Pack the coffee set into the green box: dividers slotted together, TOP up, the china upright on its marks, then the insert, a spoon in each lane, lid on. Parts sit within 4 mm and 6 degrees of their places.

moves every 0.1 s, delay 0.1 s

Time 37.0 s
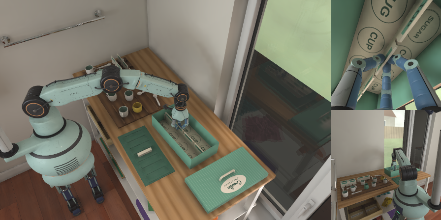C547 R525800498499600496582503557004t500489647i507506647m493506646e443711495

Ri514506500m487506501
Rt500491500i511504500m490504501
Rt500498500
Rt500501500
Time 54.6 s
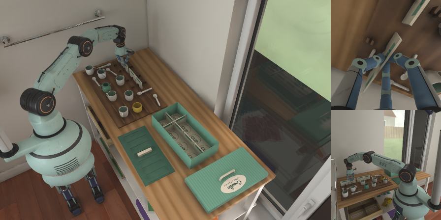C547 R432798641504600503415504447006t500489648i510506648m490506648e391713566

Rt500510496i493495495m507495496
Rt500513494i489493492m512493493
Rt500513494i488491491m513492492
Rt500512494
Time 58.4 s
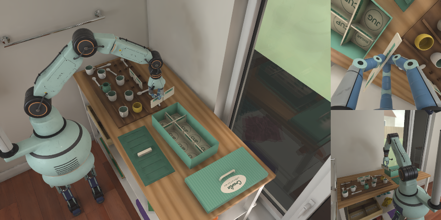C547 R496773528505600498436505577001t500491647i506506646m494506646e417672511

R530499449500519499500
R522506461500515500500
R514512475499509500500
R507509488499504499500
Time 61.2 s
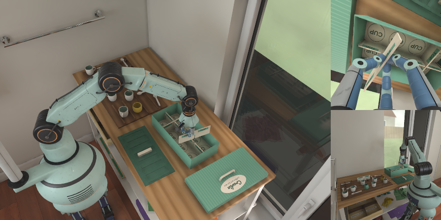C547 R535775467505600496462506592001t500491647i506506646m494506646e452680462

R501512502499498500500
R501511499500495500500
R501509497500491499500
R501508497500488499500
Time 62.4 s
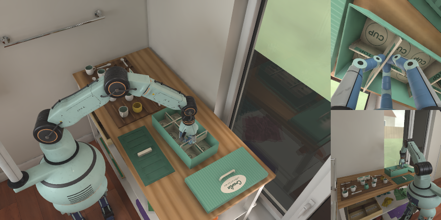C547 R536791466506600496444507582001t500491647i506506646m494506646e456687462

R499519500
R500516500
R500509500
R500503500
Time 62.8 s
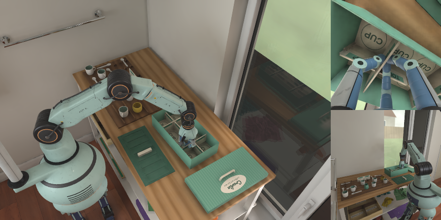C547 R536799466507600496444507582001t500491647i506506646m494506646e458691463

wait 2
R500500500t500509495i491493494m508493494
R500498500t500500497i501498497m499498497
R500494500t500489499i511504500m489504500
R500489500t500486500i515506501m486506501
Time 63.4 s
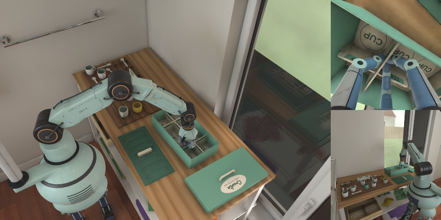C547 R536800466507600496444507582002t500490647i506506646m493506645e458691463

R500486500t500486500i516507501m485507502
R500483500t500493500i508504501m492504501
R500478501t500498500m497502500
R498474503500498501500t500501500
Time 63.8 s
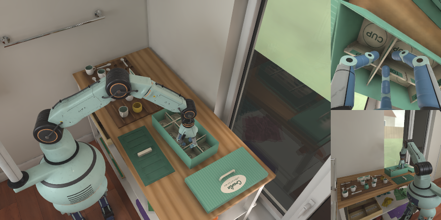C547 R536794466507600496444507582032t500475646i521512646m479512646e457688463

R491472516499494501500m501500500
R482473531499490501500
R474484544500486501500
R471497549500484501500
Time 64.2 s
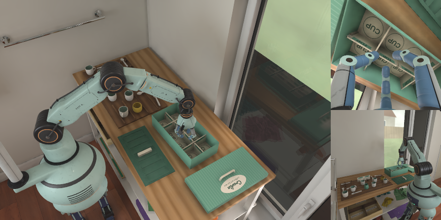C547 R532782473506600496437508577032t500476646i521512647m479512646e451680466

R469502553500482501500
R469503553500482501500
R469503553500483501500
R469503552500483502500
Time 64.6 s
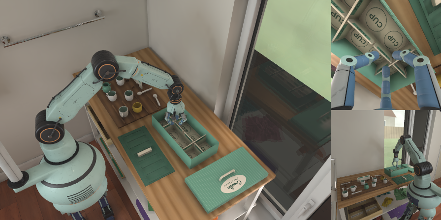C547 R518782496507600497419507558032t500476646i521512647m479512646e442675477

R469503553500482502500
R469503553501482501500
R468503553501482501500
R469503551500483501500
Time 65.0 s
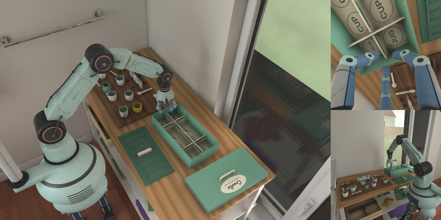C547 R505783520506600498406506534032t500476646i521512647m479512646e435675488

R469503553500483501500
R470503552501483501500
R469503552501482501500
R470503552501483500500
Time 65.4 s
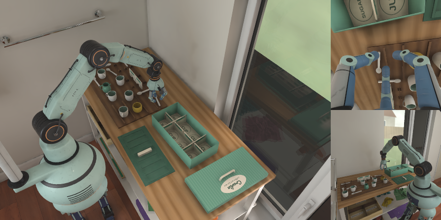C547 R491785543505600499400505508032t500476646i521512647m479512646e428678499

R470503553501483500500
R469504553500482501500
R469503553500482501500
R469503553501483500500
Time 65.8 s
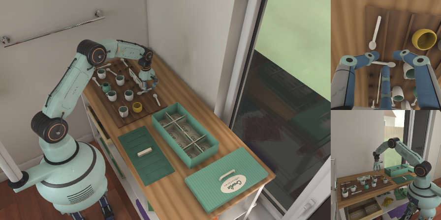C547 R477786566505600500402504481032t500476646i521512647m479512646e422684510

R469503554501483500500
R470504551501483500500
R475504544501485500500
R481503534501489500500
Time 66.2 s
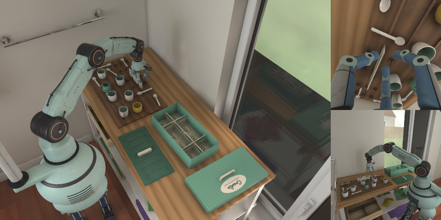C547 R464787590505600501410505456032t500476646i521512647m479512646e417696520

R489504519501494501500
R497505505
R500504500
hold
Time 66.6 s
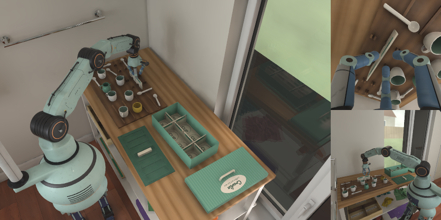C547 R459789599504600502415504447032t500476646i521512647m479512646e415704525

hold
hold
R501507500t500504500i495498500m504498500
R501514500
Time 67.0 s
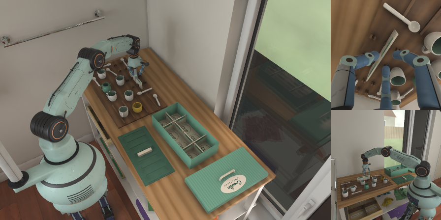C547 R459789599504600502415504447032t500476646i521512647m479512646e415704525

R500516500t500504500i495498500
R500514500t500504500i495497500m504498500
R500512499t500504500i495497500m504498500
R500510500t500504500i495497500m504498500
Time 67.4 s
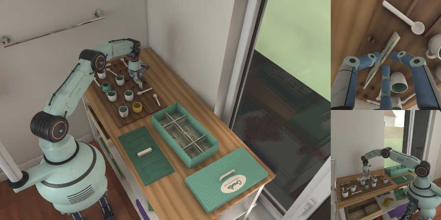C547 R459796599503600502415504447020t500481646i515509647m484510646e416707526

R500506500t500504500i495497499m504497500
R500502500t500504500i495497499m504497500
Rt500504500i495497500m504497500
Rt500504500m504498500
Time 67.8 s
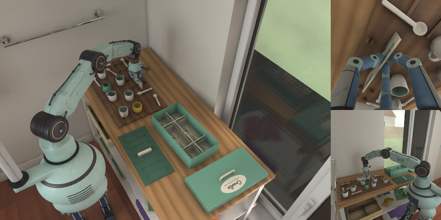C547 R459798599504600502415504447009t500486646i510506646m488507647e416708526

Rt500502500i496498500m504498500
Rt500499500i501500500m504497500
Rm505497500
Rt500501499i499499499m503498499
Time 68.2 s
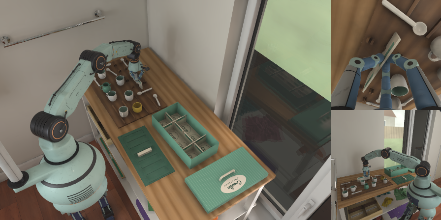C547 R459798599504600502415504447005t500487647i508505647m492505647e416708526

Rt500506498i493496497m505497497
Rt500510496i488493494m508495494
Rt500511495i486492492m511493492
R500499500
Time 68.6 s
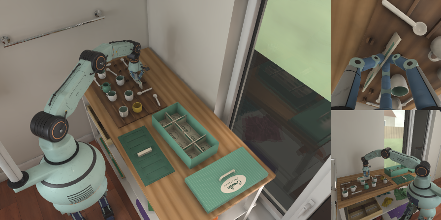C547 R459798599504600502415504447001t500488646i506504646m494504647e416708526

R500492500m511493492
R500484500
R500478500
R500476500
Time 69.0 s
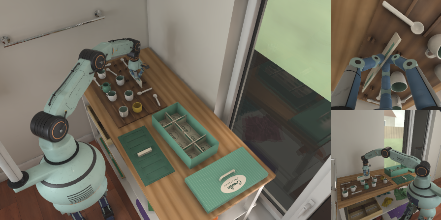C547 R459794599504600503415504447001t500488646i506504646m494504646e416706525

R500485500
R500495501
hold
hold
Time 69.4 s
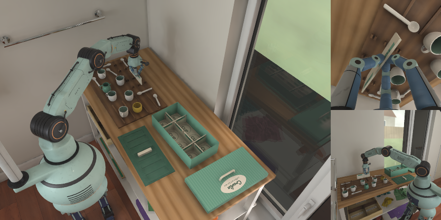C547 R459788599504600503415504447001t500488646i506504646m494504646e415703524

R502488495500502500500
R506477488500505500500
R516477473500512500500
R525485457500519500500
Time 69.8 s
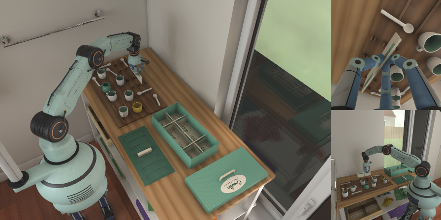C547 R461782595504600502412505452001t500488646i506504646m494504646e415699523

R529491449500522500500
R530493447499523500500
R530494447499523500500
R530494447499523500500
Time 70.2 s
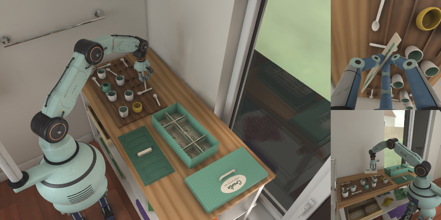C547 R473778573504600501401504484001t500488646i506504646m494504646e419684512

R530494447499523500500
R530495447499524500500
R531495447499524500500
R530494448500523500500
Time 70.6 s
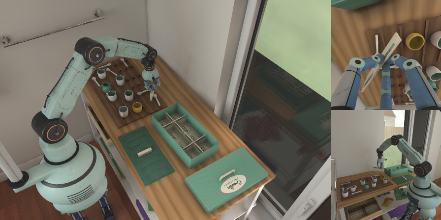C547 R486776549504600500402504520001t500488646i506504646m494504646e423676501

R530494447500523500500
R530494447499524500500
R530495448499523500500
R530495448499523500500
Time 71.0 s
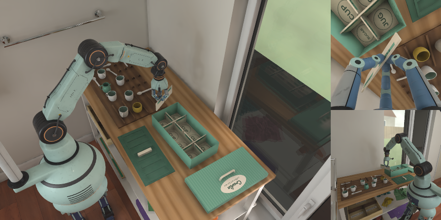C547 R500773526503600499415504553001t500488646i506504646m494504646e429671490

R531495447499524500500
R531495447499523499500
R530495448499522499500
R529495450499522500500
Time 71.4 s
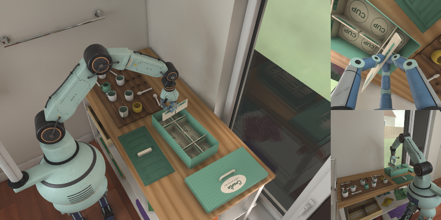C547 R513771502503600497439504579001t500488646i506504646m494504646e436671480

R522503461500518500500
R516511473500512499500
R508512487499506500500
R502508497
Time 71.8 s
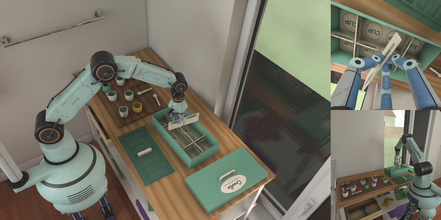C547 R522773487502600497460504591001t500488646i506504646m494504646e443674472

R500505500
R499503500
R500502500500500499500
hold
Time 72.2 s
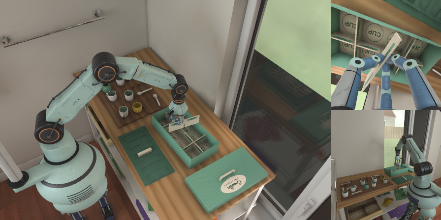C547 R522775486502600496460504592001t500488646i506504646m494504646e444675472

hold
R500505501500499500500
R500510501
R500512500500497500500
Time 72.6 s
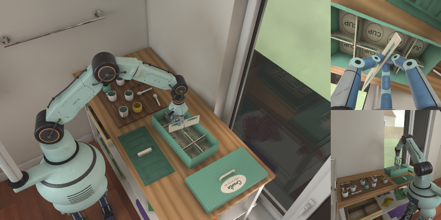C547 R522777486502600496460504591001t500488646i506504646m494504646e445675472

R501511498500494500500
R501509497500491500500
R501508497500489500500
R501509497500490500500
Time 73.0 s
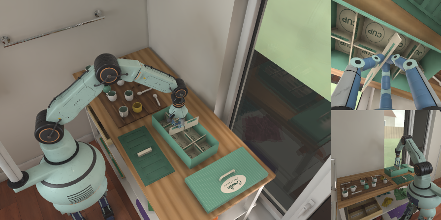C547 R522781486503600496450504587001t500488646i506504646m494504646e446677472

R501510497500491500500
R501512498
R500515499
R500517500
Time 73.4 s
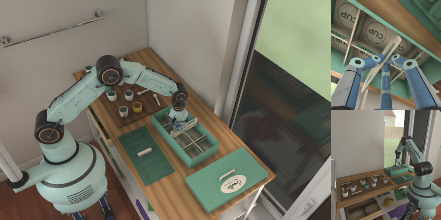C547 R523786485503600497442504581001t500488646i506504646m494504646e448679472

R500518500
R500519500
R500520500
R500519500
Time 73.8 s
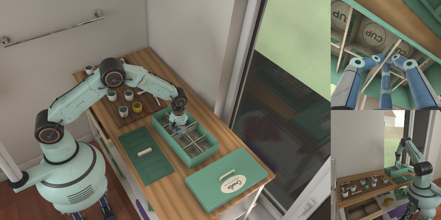C547 R523795485503600497442504581001t500488646i506504646m494504646e450683473

R500516500
R500510500
hold
hold
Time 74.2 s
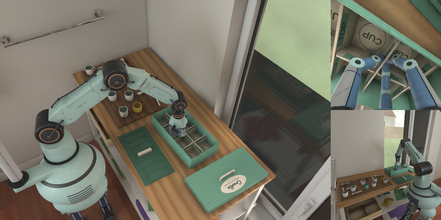C547 R523800485503600497442504581001t500489646i506504646m494504646e452686473

R500500500t500505498i494496497m506497497
R500498500t500500501i500499500m501500500
R500494500t500498500i502501500m498501500
R500490500t500496499i504502499m497502499
R499486500t500491499i510505500m491505500
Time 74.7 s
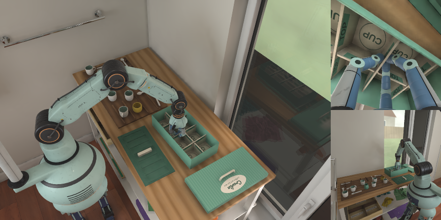C547 R523799485503600497442504581004t500487647i507505647m493505647e452686473

R500482501t500491499m491505500
R500479501t500496501
R497476503i504502500
R484479513501501500500
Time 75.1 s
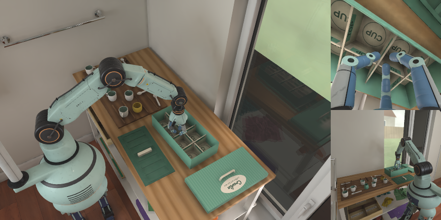C547 R523791485503600497442505581022t500478646i515509647m485509646e449682473

R469484526502503501500t500501500
R460491534502504501500
R456498538503504501500
R454501539503505501500
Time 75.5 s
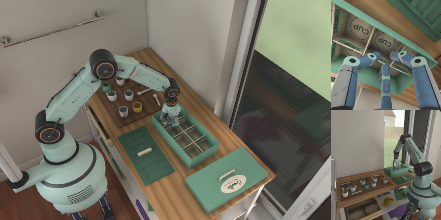C547 R511785495503600499445503583024t500480647i517510646m483510646e440673477

R455502538503505501500
R455502538503504502500
R454501539503504502500
R455501539503505502500
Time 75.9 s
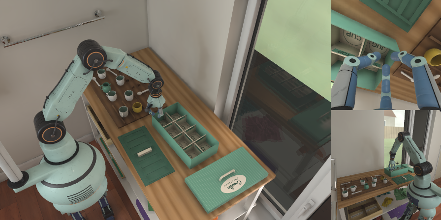C547 R491785512502600503451498587024t500480647i517510646m483510646e429667484

R455502538503505502500
R455502538503505502500
R455501538503504502500
R456501539503504501500
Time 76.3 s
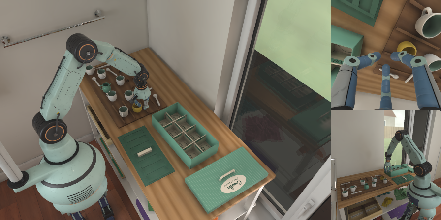C547 R471786530500600507458494590024t500480647i517510646m483510646e418664491

R454502539503505502500
R455502539503505502500
R455502538503504502500
R456501538503504502500
